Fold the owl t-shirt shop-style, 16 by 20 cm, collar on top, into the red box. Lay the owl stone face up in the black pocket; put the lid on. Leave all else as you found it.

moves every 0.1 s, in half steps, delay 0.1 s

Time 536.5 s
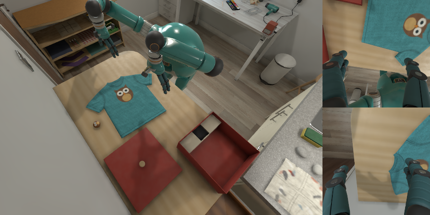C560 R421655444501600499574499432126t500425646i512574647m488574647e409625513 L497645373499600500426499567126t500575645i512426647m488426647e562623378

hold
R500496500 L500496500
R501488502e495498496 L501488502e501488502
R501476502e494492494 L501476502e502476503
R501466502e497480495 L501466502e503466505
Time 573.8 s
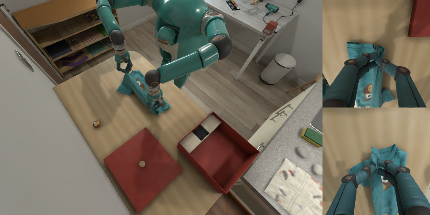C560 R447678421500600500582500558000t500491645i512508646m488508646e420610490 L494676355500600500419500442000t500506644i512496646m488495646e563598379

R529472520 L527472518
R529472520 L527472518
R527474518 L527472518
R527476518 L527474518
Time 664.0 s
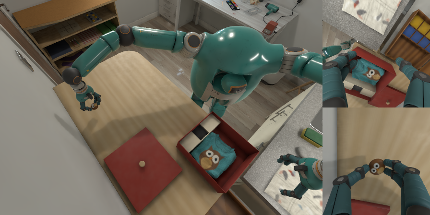C560 R411676354499600498551502586031t500476645i512524646m488524647e460608411 L615643264500600500464500407091t500555645i512447647m488447647e670587314

R532482490500504500500
R530486491
R517492495
R507498497
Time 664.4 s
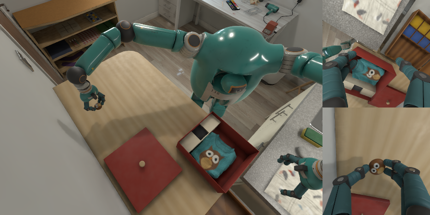C560 R418672352499600499553502585031t500476645i512524646m488524647e461606415 L615643264500600500464500407091t500555645i512447647m488447647e670587314

hold
hold
R518496493500502500500
R535490486
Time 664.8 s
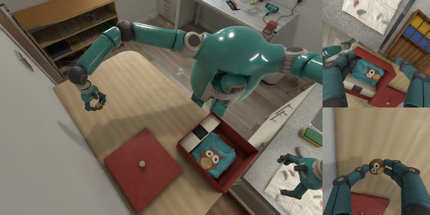C560 R419672352499600498553502585031t500476645i512524646m488524647e461606415 L615643264500600500464500407091t500555645i512447647m488447647e670587314

R544488482500502500500
R544488482502504500500
R548486480
R553486477500504498500
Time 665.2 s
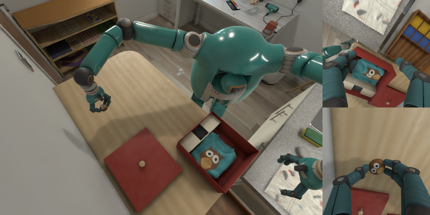C560 R426670349499600499555502584031t500476645i512524646m488524647e461604416 L615643264500600500464500407091t500555645i512447647m488447647e670587314

R555488477
R557488478500504500500
R559486478500504500500
R561488476500504500500
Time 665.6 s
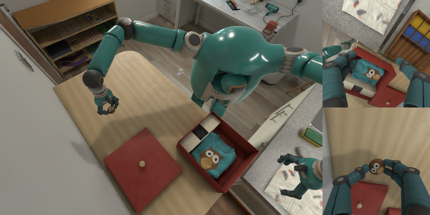C560 R439667343499600499557501582031t500476645i512524646m488524647e461603416 L615643264500600500464500407091t500555645i512447647m488447647e670587314

R565488475500504498500
R567488476500504498500
R569488476500504500500
R569490476500504500500e502492476
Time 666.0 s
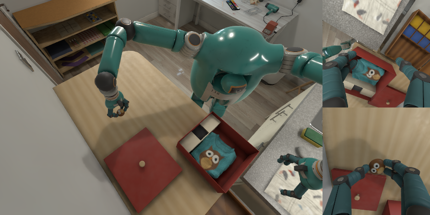C560 R452664339499600500560501580031t500476645i512524646m488524647e461603413 L615643264500600500464500407091t500555645i512447647m488447647e670587314

R571490478500504498500
R573490477500504498500
R573492479500504500500
R573494479500504500500
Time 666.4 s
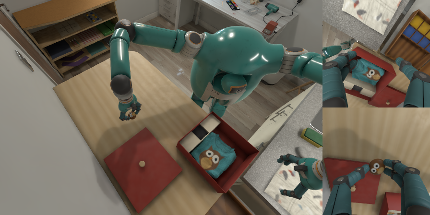C560 R469662333500600500562500578031t500476645i512524646m488524647e462602408 L615643264500600500464500407091t500555645i512447647m488447647e670587314

R575496479500506498500
R575496479500506498500
R575498479500504500500
R575498481500504500500
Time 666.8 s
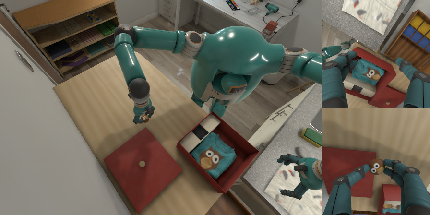C560 R486661329500600500565500576031t500476645i512524646m488524647e463603400 L615643264500600500464500407091t500555645i512447647m488447647e670587314

R574500483500504498500
R574500483500504498500e515496452
R574502483500504500500m500490497
R574502485500506500500
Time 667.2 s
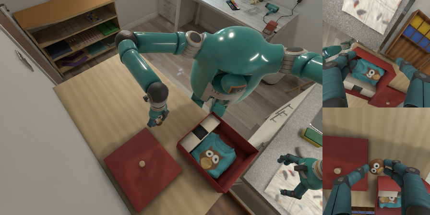C560 R502661325500600500568499574031t500476645i512524646m488524647e465603390 L615643264500600500464500407091t500555645i512447647m488447647e670587314

R571502488
R571504490498504500500
R569506490498504500500
R565506489500504500500
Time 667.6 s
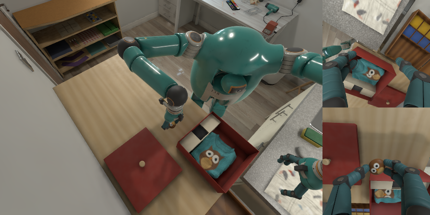C560 R518661322500600500570500571031t500476645i512524646m488524647e469603379 L615643264500600500464500407091t500555645i512447647m488447647e670587314

R565506491500504500500
R562506493500504500500
R560506493500504500500
R558508494500504500500e531496461
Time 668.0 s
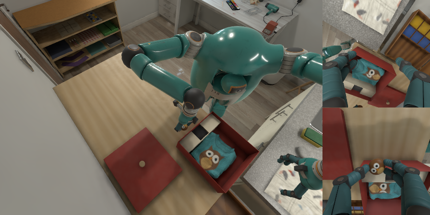C560 R532663321500600500573500569031t500476645i512524646m488524647e475604369 L615643264500600500464500407091t500555645i512447647m488447647e670587314

R554508495500504500500
R552508495498504498500
R549510497
R547508496500502500500
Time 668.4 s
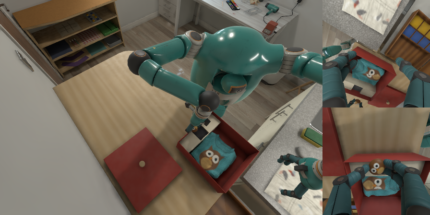C560 R545664320500600500575500567031t500476645i512524646m488524647e482604361 L615643264500600500464500407091t500555645i512447647m488447647e670587314

R543506498500504500500
R537506499
R522504500
hold
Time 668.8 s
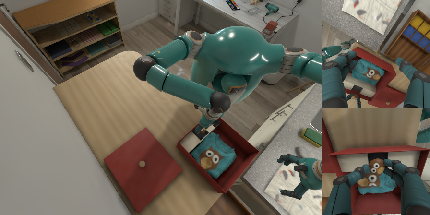C560 R554666319500600500576500565031t500476645i512524646m488524647e488604354 L615643264500600500464500407091t500555645i512447647m488447647e670587314

hold
hold
R500500500 E491503
E468511
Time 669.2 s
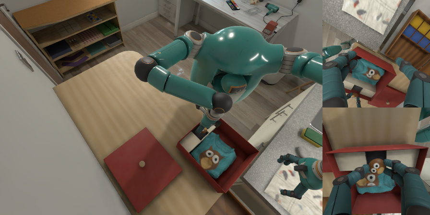C560 R555666319501600500576499565031t500476645i512524646m488524647e488605354 L615643264500600500464500407091t500555645i512447647m488447647e670587314

E435523
E404533
E384540
E383540
